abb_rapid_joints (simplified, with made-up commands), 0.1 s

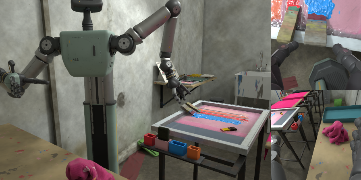R joints 11 38 5 121 -68 14 147, 492 -114 1159, 30 94 -17, 95 -32 -8, 126, tips 0 -75 145, 23 74 147, 0 74 147, -23 74 147. L joints 12 132 -128 141 40 -24 -150, 16 573 990, 19 42 -89, 90 -44 -2, 62, tips 0 40 145, 23 -103 129, 0 -39 147, -23 -101 131. Torso joints 816. Base. Camera 1366 466 1327, -97 -13 -20, -13 99 -2
T_ROB_R: MoveAbsJ [11.3,37.8,5.3,120.8,-68.5,14.4,147.1], v10, fine, tool0;
T_ROB_R: g_MoveTo 126.1;
T_ROB_R: Set_thumb [0.0,-75.3,145.1];
T_ROB_R: Set_index [23.0,73.6,146.7];
T_ROB_R: Set_middle [0.0,73.6,146.7];
T_ROB_R: Set_ring [-23.0,73.6,146.7];
T_ROB_L: MoveAbsJ [11.5,132.1,-127.5,141.4,40.1,-24.1,-150.5], v10, fine, tool0;
T_ROB_L: g_MoveTo 61.7;
T_ROB_L: Set_thumb [0.0,40.2,145.1];
T_ROB_L: Set_index [23.0,-102.8,129.0];
T_ROB_L: Set_middle [0.0,-39.1,146.9];
T_ROB_L: Set_ring [-23.0,-100.7,131.0];
Set_torso [816.0];
Set_base [0.0,0.0,0.0];

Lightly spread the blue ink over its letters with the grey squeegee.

T_ROB_R: MoveAbsJ [11.3,37.8,5.2,120.9,-68.5,14.4,147.1], v10, fine, tool0;
T_ROB_L: MoveAbsJ [12.3,130.6,-127.5,140.5,40.0,-25.0,-150.2], v60, fine, tool0;
T_ROB_L: g_MoveTo 61.9;
T_ROB_L: Set_thumb [0.0,39.7,145.0];
T_ROB_L: Set_index [23.0,-102.4,129.3];
T_ROB_L: Set_middle [0.0,-39.4,147.1];
T_ROB_L: Set_ring [-23.0,-102.7,129.1];
